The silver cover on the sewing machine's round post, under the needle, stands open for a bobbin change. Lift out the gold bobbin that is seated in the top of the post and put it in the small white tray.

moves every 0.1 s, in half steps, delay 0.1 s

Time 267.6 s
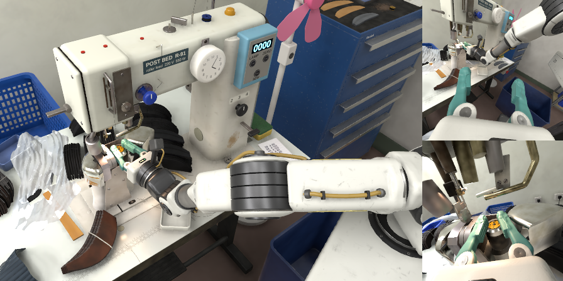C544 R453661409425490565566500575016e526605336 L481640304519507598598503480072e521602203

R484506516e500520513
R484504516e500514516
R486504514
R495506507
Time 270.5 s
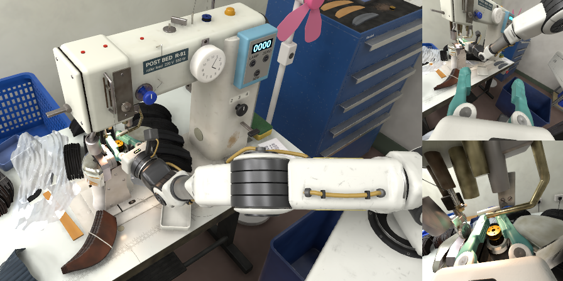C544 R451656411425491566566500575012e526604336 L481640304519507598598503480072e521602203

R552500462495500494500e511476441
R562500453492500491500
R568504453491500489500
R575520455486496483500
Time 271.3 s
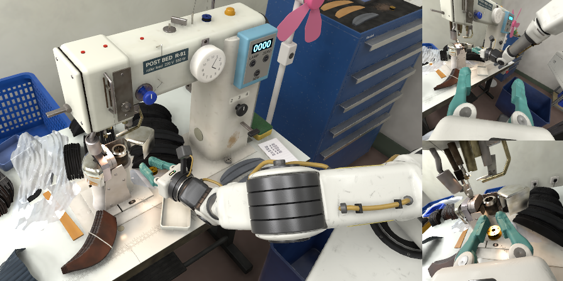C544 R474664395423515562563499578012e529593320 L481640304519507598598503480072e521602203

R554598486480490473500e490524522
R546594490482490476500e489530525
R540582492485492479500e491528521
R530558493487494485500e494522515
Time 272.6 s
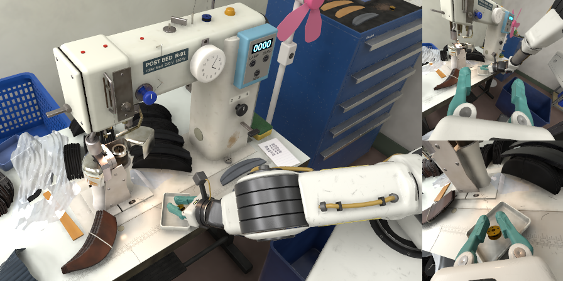C544 R489693391425545549555500584012e527602325 L481640304519507598598503480072e521602203

R501522502
R503516500
R503508500
hold
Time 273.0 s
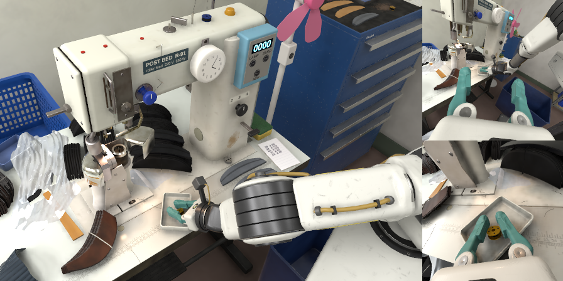C544 R489697391425545549555500584012e527606326 L481640304519507598598503480072e521602203

hold
R502498499
hold
R502500499500500500510
R503500500500500500509
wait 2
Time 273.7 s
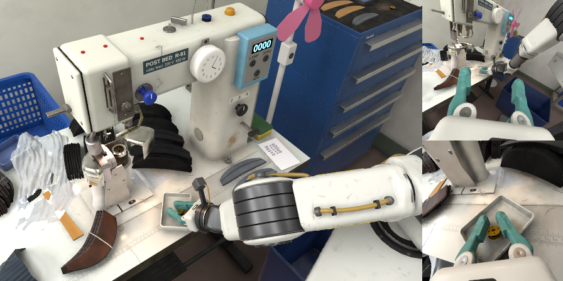C544 R489698391426545549555500584012e527606326 L481640304519507598598503480072e521602203

hold
hold
R501494502
R503486500
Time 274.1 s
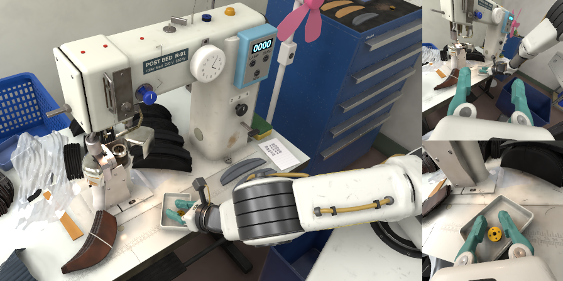C544 R489698391426545549555500584021e527606326 L481640304519507598598503480072e521602203

R506472498500500500540
R509456495500500500540
R518442490500500500540
R530432483500500500540
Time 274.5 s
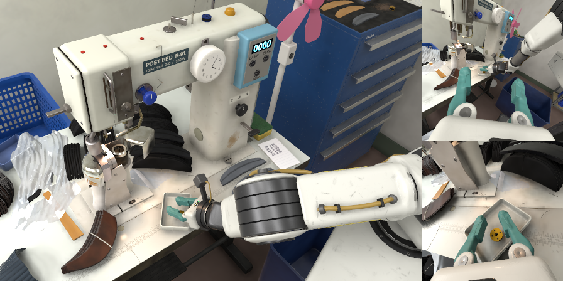C544 R489694391426545549555500584021e527602325 L481640304519507598598503480072e521602203

R537432479498500501522e515434480
R536440478e516440481
R530454483e514454486
R521468488e511470488
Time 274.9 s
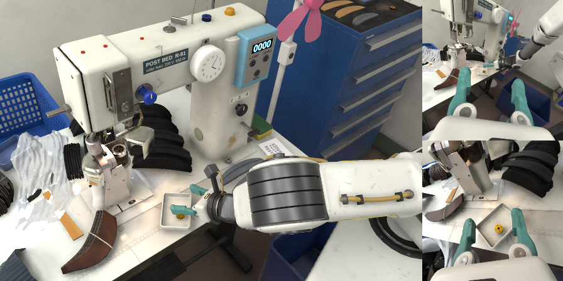C544 R495680387426546549555500584070e530590321 L481640304519507598598503480072e521602203

R512482495
hold
hold
hold
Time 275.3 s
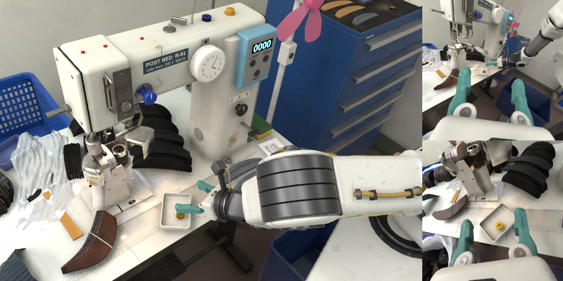C544 R498676385425546549555500584072e531586319 L481640304519507598598503480072e521602203

hold
hold
R503500500
hold
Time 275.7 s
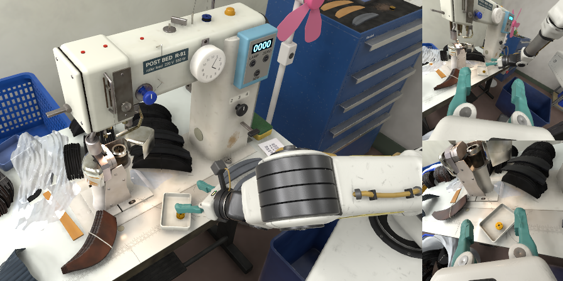C544 R498676385425546549555500584072e531586319 L481640304519507598598503480072e521602203

hold
hold
hold
hold
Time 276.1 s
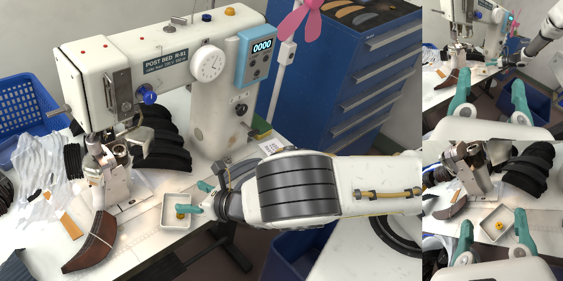C544 R498676385425546549555500584072e531586319 L481640304519507598598503480072e521602203

done
